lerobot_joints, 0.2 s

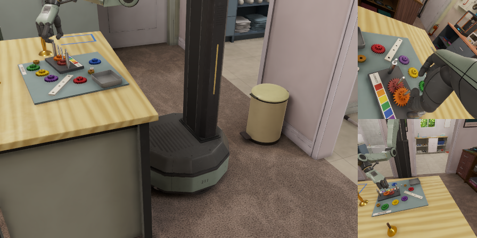R joints 28 23 79 37 -92 -67, 615 -139 867, -4 5 -100, 71 71 1, 22, tips 22 27 129, 22 85 130, 8 52 89, -14 48 79. Torso joints 706. Base. Camera 820 1522 1418, -40 -76 -52, -89 45 2
{"j1.pos": 28.0, "j2.pos": 22.8, "j3.pos": 79.2, "j4.pos": 36.6, "j5.pos": -92.3, "j6.pos": -67.3, "grip.pos": 19, "thumb_x.pos": 22.4, "thumb_y.pos": 27.4, "thumb_z.pos": 128.9, "index_x.pos": 22.4, "index_y.pos": 85.1, "index_z.pos": 130.2, "middle_x.pos": 8.1, "middle_y.pos": 52.1, "middle_z.pos": 88.9, "ring_x.pos": -13.5, "ring_y.pos": 48.4, "ring_z.pos": 79.3, "t1.pos": 705.6, "forward.pos": 0.0, "left.pos": 0.0, "turn_left.pos": 0.0}

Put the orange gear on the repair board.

{"j1.pos": 29.2, "j2.pos": 22.6, "j3.pos": 78.4, "j4.pos": 36.5, "j5.pos": -93.1, "j6.pos": -69.1, "grip.pos": 19, "thumb_x.pos": 22.5, "thumb_y.pos": 26.7, "thumb_z.pos": 128.9, "index_x.pos": 22.3, "index_y.pos": 85.2, "index_z.pos": 130.1, "middle_x.pos": 8.2, "middle_y.pos": 52.1, "middle_z.pos": 89.5, "ring_x.pos": -13.6, "ring_y.pos": 49.0, "ring_z.pos": 78.7, "t1.pos": 705.7, "forward.pos": -0.1, "left.pos": 0.0, "turn_left.pos": 0.0}
